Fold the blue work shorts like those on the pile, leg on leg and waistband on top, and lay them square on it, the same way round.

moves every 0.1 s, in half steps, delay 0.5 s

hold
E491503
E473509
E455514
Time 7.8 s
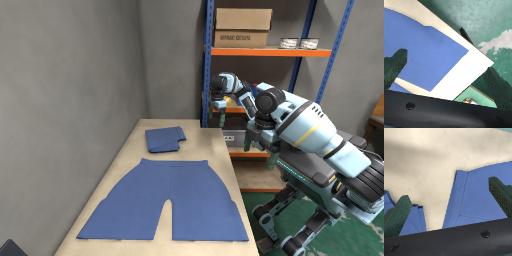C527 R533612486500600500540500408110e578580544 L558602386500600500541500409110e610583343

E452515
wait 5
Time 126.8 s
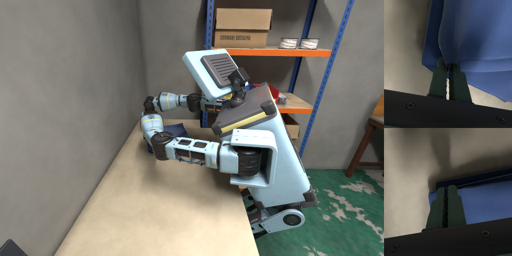C527 R423660565488596523596506528003e505601537 L441661502497598521596497528005e470608418

L500508494497500500500
L502502487
L505500485
L504502486
hold
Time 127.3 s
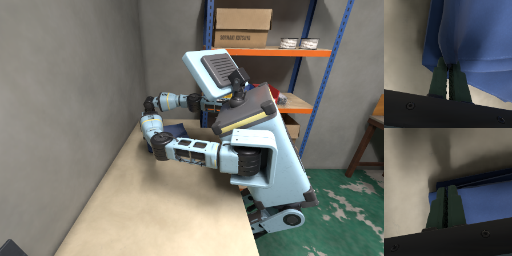C527 R423660565488596523596506528003e505601537 L441662502498598521596496528018e470608418

hold
hold
L500500500
hold
L501500502
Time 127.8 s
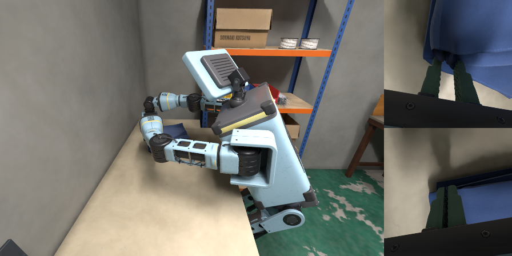C527 R423660565488596523596506528003e505601537 L442663498498598520596497528018e469609415

L502500506
L502500509
L499500508
L498500507
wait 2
L500500500501500502491
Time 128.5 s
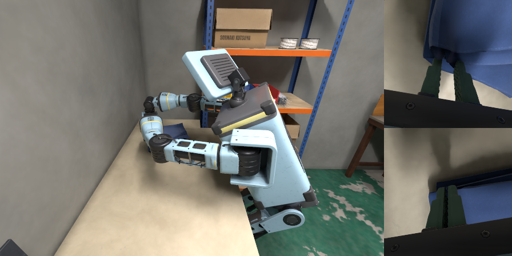C527 R423660565488596523596506528003e505601537 L442663499498598520596496528018e469608416

L500500500500500500491
L500502500500500500494
L500502500500500500495
L500502500
hold
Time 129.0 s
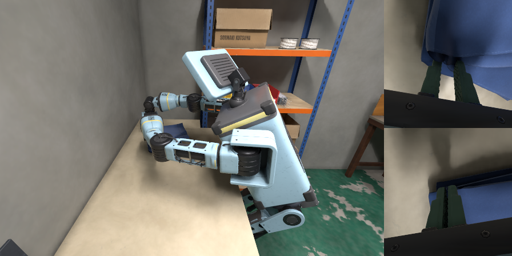C527 R423660565488596523596506528003e505601537 L442662500498598520596497528018e469608416

hold
L500502500500500500490
hold
hold
hold
hold
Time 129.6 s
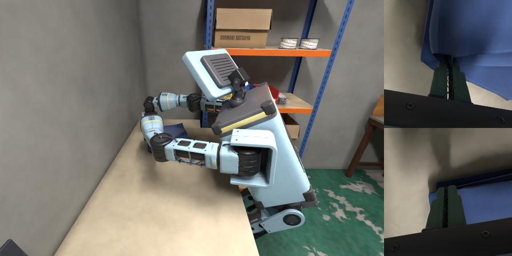C527 R423660565488596523596506528003e505601537 L442662500497598521596497528004e469608416

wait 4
R497500500 L497500500500500497500
R496500501 L494498500
R494500500e486514465 L493496498502500496500
R494500500500500503500e488514471 L493496498502500496500
R494500500e495510485 L490498498500500494500
R496500501500500503500e498506494 L490498501502500493500
R497502500 L489500499503500492500
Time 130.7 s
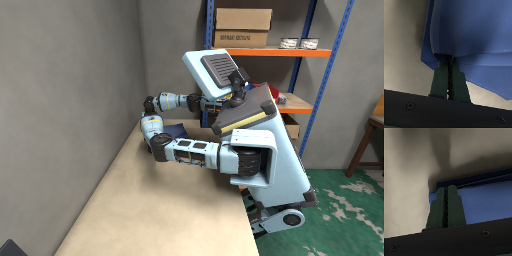C527 R423660565488597523596506528003e504602535 L442662500499598521596496528003e469608417

L490498498502500493500
L493500498502500496500
L497500500
hold
hold
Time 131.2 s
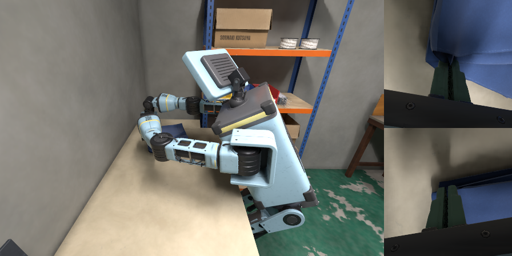C527 R421660565486596523596507528003e503603531 L440661500504597522596490527003e470609418

hold
L497500500
L494500500
L494500500500498497500
L493500501502498496500
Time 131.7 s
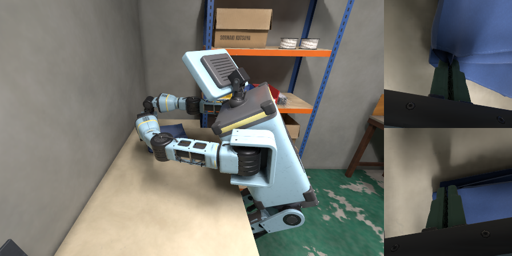C527 R421660565486596523596507528003e503603531 L439661500506597523595487527003e470609418

L492500499502500496500
L493500498500500497500
L494500500500500497500
L494500500500500497500
hold
hold
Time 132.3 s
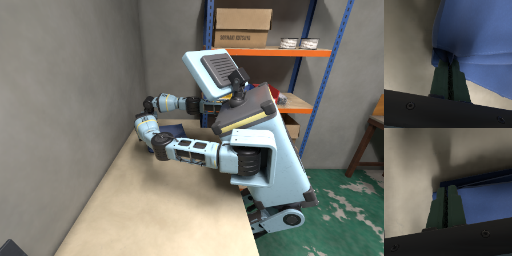C527 R421660565486596523596507528003e503603531 L437661500509597524595484528003e471609419

hold
R500500500500500500513e506498516 L500502500500500500512
R500500500498500501523e510496533 L500502500500500500516
L500500500
R501500502500502503509
R502498499
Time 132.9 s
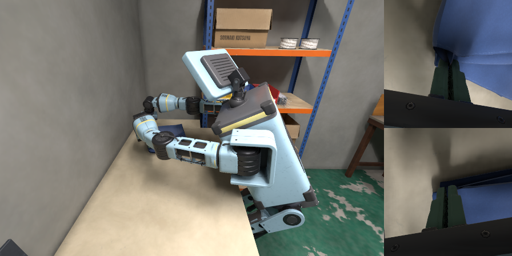C527 R421660565486596523596507528003e503603531 L436661500510596524595483528003e471609421

R501496502500500500504 L502500499
R501494502498500501500 L503498495501500502500
R501490502498500504500 L504496489500500503503
R501482504 L507492486500500503500
R501478502500500503504 L507488484500500503503
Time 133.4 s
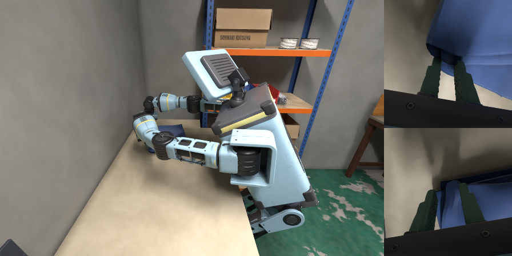C527 R421660565485596523596509527032e506602539 L436661499510596524595483528019e471609420

R501476502500500503500 L506488482498500504500
R503476503500500503500 L507486486497500505506
R506474500 L511480491498500507500
R508472501498500501504 L512476492498500507509
R510470497 L515472495498500507500
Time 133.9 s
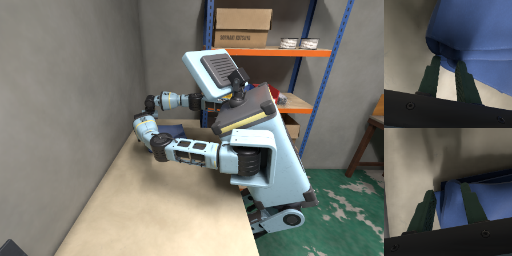C527 R422657565483596522596511527040e508600543 L438660497508597525595485528026e469608415

R513468497 L520468499498500507506
R513466494500500503500 L524464500497500508500
R518464493500500503506 L525460502497500508503
R519462492 L528456505498500507500
R516464491e513472515 L526456506498500507500
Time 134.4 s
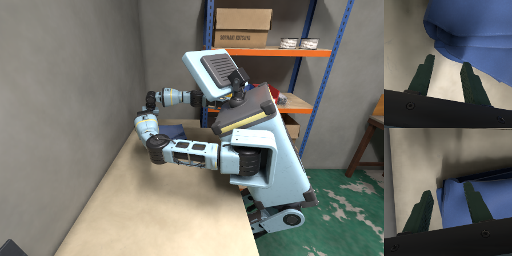C527 R423650566481596521595513527044e511596549 L440655494502597523596491528040e467605410

R510478494 L515472503
hold
L500502500
hold
R498500501
